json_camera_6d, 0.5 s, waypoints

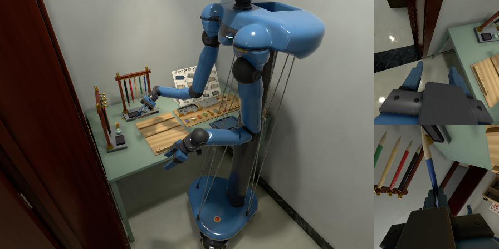R -313 -79 1505, -45 73 -52, 74 63 23, 10. L -94 173 1065, -65 54 53, 0 -70 72, 62. Base. Camera 1851, -1 -79 -61
{"right": {"position": [-0.313, -0.079, 1.505], "rotation": [-0.495, 0.282, 0.822, 0.744, 0.625, 0.234], "gripper": 0.010}, "left": {"position": [-0.094, 0.173, 1.065], "rotation": [-0.757, -0.470, -0.454, 0.001, -0.696, 0.718], "gripper": 0.062}, "base": [0.000, 0.000, 0.000]}

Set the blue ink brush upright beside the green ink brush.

{"right": {"position": [-0.399, -0.117, 1.508], "rotation": [-0.176, 0.551, 0.816, 0.645, 0.691, -0.327], "gripper": 0.000}, "left": {"position": [-0.093, 0.173, 1.065], "rotation": [-0.757, -0.470, -0.454, 0.001, -0.696, 0.718], "gripper": 0.061}, "base": [0.000, 0.000, 0.000]}
